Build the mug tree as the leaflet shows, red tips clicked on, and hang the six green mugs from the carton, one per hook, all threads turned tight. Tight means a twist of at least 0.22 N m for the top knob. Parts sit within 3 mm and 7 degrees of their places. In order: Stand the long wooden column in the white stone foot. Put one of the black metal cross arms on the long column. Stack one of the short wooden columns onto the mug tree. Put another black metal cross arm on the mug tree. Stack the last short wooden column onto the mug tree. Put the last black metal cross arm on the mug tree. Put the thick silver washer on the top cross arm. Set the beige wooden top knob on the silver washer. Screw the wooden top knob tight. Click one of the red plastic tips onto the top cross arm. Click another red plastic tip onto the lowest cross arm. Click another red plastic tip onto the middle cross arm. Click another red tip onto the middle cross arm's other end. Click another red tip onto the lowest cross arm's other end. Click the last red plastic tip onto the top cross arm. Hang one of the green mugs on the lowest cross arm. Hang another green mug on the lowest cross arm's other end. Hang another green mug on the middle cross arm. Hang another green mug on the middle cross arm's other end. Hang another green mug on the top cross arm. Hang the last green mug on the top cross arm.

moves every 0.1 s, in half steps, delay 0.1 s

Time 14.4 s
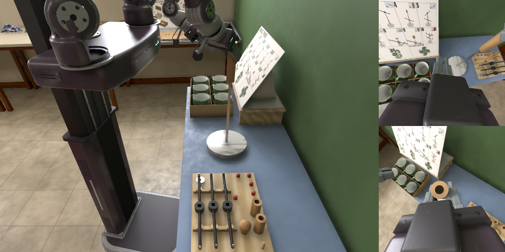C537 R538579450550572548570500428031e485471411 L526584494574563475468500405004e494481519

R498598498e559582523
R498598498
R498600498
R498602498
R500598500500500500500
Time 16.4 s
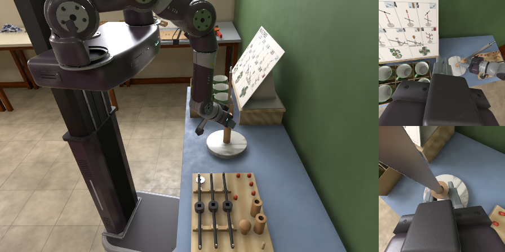C537 R537648450550571549570500428031e506537420 L526584494574563475468500405004e494481519

hold
hold
R498498498
hold
hold
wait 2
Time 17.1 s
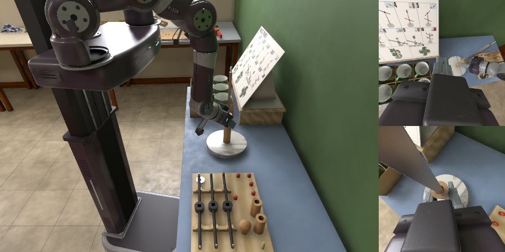C537 R537648450550571549570500428031e506537419 L526584494574563475468500405004e494481519

hold
hold
hold
R498498498500500500517
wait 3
R495496497
R484482487
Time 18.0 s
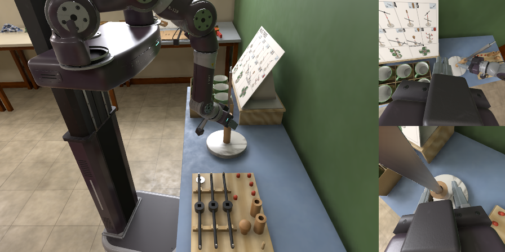C537 R538648449550571549570500428048e506537419 L526584494574563475468500405004e494481519

R475470474498502502500
R467466460496508507500
R466468448495516515500
R467484432493532525500
R470502418489546534500
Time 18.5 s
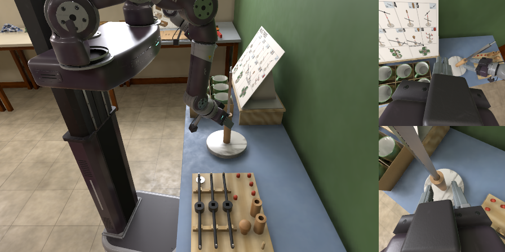C537 R532641442549575544565502424048e506528417 L526584494574563475468500405004e494481519

R471512406485558540500
R474512409486556536500
R484506441491536523500
R492502478e495494493
R494500489497506505478e487496495
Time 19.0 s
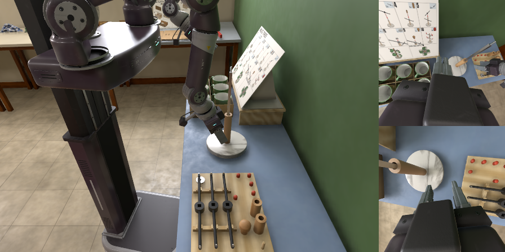C537 R526643422538591518527507404048e508521412 L526584494574563475468500405004e494481519

R485506456495526515500
R477510415492550529500
R470514398492562537500
R469514395493566542500
R468512399500566541500
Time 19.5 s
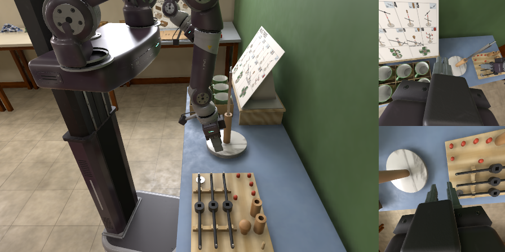C537 R522645407524597504496505400026e508519404 L526584494574563475468500405004e493480519

R465510403504568540500
R464510407509568537500
R464510411515566534500
R462508416522566529500
R468508420526566524500
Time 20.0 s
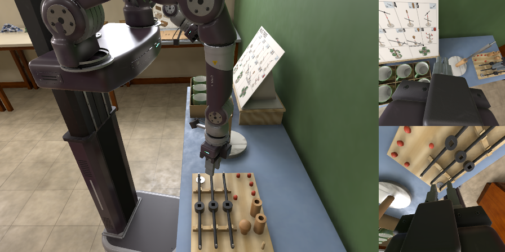C537 R515648385493600503444499417026e508522380 L526584494574563475468500405004e493481519

R471508424528568520500
R474508429531566517500
R479510436532564511500
R481512443531562507500
R485516456528554504500
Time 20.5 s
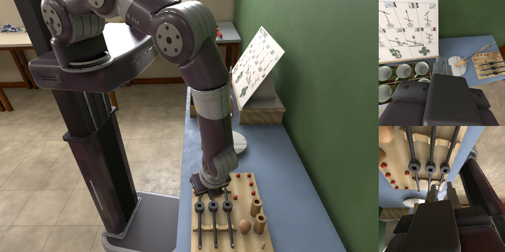C537 R508651365485592537407500464026e498532350 L526584494574563475468500405004e493481519

R491520467520542500500
R496528481512524501500
R497530493504510501500
R498522500
hold
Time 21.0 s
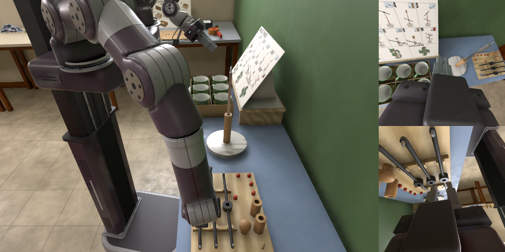C537 R505657356500582557400500501026e488544339 L526584494574563475468500405004e493481519

hold
hold
hold
hold
R500498502
hold
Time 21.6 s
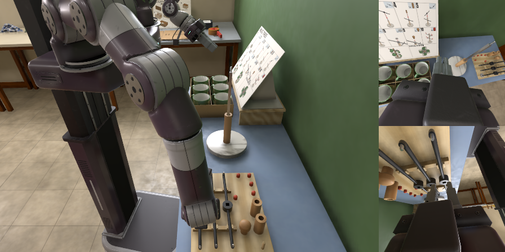C537 R505659356501582557400500501026e488545339 L526584494574563475468500405004e493481519

hold
hold
R492522500502500498500
R487546501e482556508
R487554503
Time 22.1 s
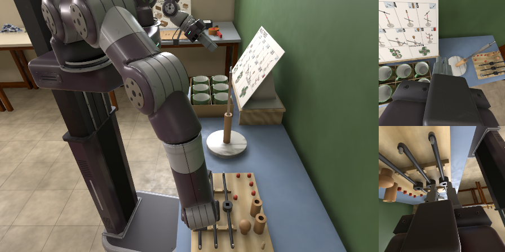C537 R504662356501582558400500501026e488547339 L526584494574563475468500405004e493481519

R494542501
R498528500
R500514500
R500506502
R498502502500498500474
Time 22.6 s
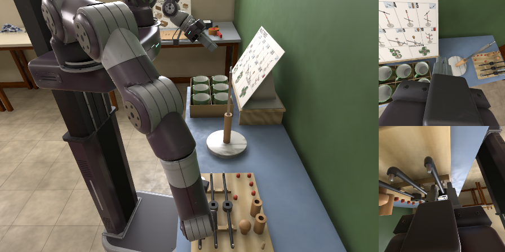C537 R504670356501582558400500501026e485558341 L526584494574563476468500405004e493480519

hold
hold
hold
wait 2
R500474500
R499448504
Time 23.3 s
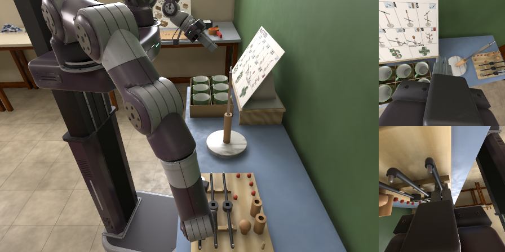C537 R503670357500581558400500500008e485559341 L526584494574563476468500405004e493481519

R502428519500500502500
R506420538503500505500
R514412560505498507500
R518404577504496509500
R519402586505496507500
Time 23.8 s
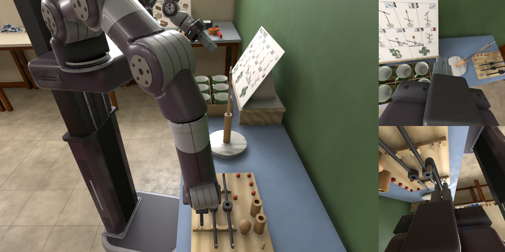C537 R506651365498582558400497500008e491539343 L526584494574563476468500405004e493481519

R518404588505498507500
R518404590505498507500
R516406587
R518406590504500503500
R516408589502500502500
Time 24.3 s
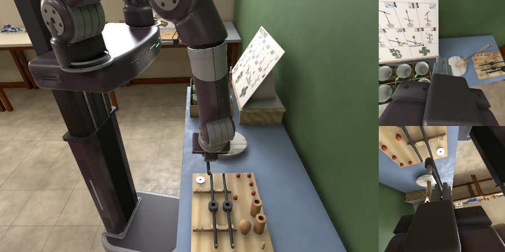C537 R511626388492581558400492498008e499514359 L526584494574563476468500405004e493481519

R516406587
R518404590
R518406590502500498500
R516408589503500496500
R516406589503502495500
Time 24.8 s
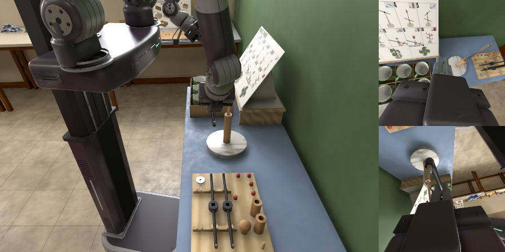C537 R516603411493582557400492499008e497492379 L526584494574563476468500405004e493481519

R516408587503502495500
R521412586504502493500e466438554
R522424580504504491500
R526446563502504492500
R529472545501504494500
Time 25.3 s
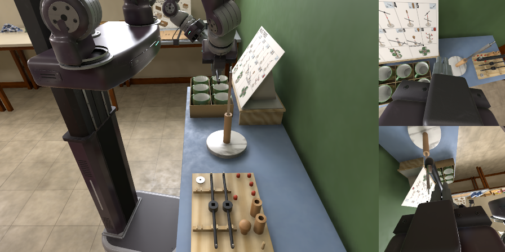C537 R522582433500582558400499501008e488475395 L526584494574563475468500405004e494481519

R532496525
R529510510
R518508502
hold
hold
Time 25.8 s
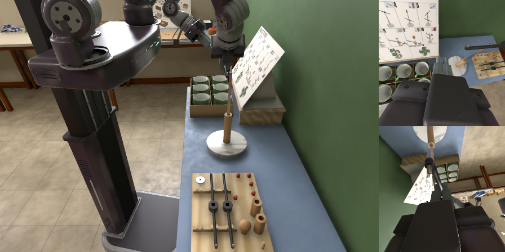C537 R528582438502582558400500503008e490476399 L526584494574563475468500405004e494481519

hold
R496498499
hold
R496498497
hold
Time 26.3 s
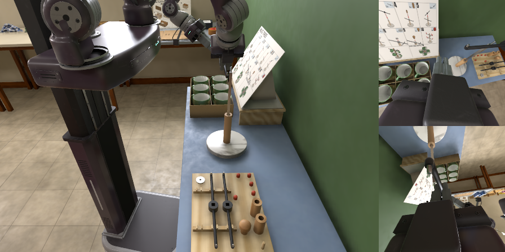C537 R528582438502582558400500503008e490476399 L526584494574563475468500405004e494481519

hold
hold
R516504501498502500500
R534510503
R532516503
R522520501500502498500
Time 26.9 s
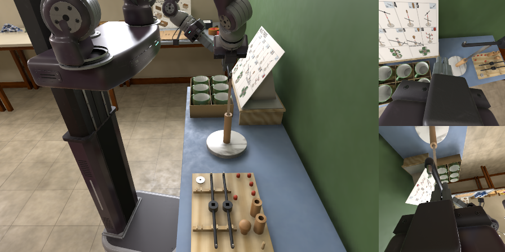C537 R532583438502582557400500503008e492478399 L526584494574563475468500405004e494481519

R510522500
R501526496
R500524498
hold
hold
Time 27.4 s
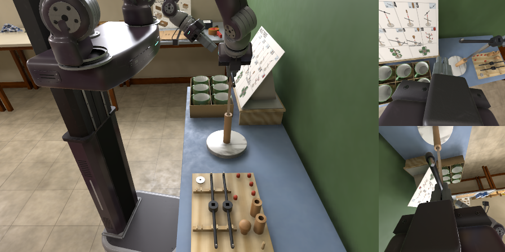C537 R534589438503582557400501504008e495483399 L526584494574563475468500405004e494481519

hold
R496496497498502500500
R499496496490502498500
R499496496484500497500
R498498498488500498500
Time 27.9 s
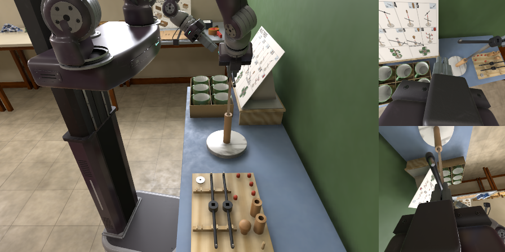C537 R535589438504584554400501505008e495482400 L526584494574563475468500405004e494481519

R498502500
R498504500500500500500
R498506498
R498506498
R498506498
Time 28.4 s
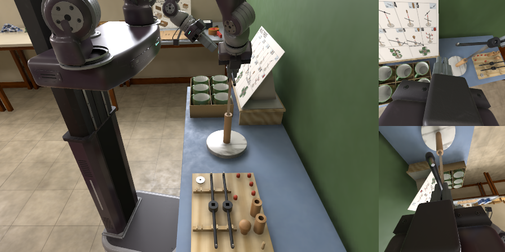C537 R535590438504587549400502504008e495481402 L526584494574563475468500405004e494481519

R498510498
R498498498500500500500
R498498498
R498498500498500500500
hold
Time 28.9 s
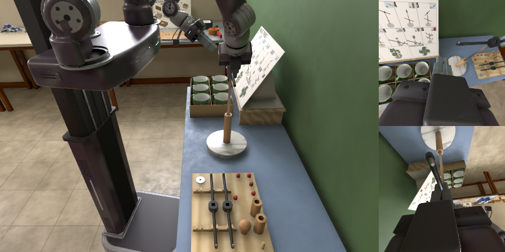C537 R535590438504586550400502504008e495482402 L526584494574563475468500405004e494481519

hold
hold
hold
R498498498498500502500
R498494498497500504500
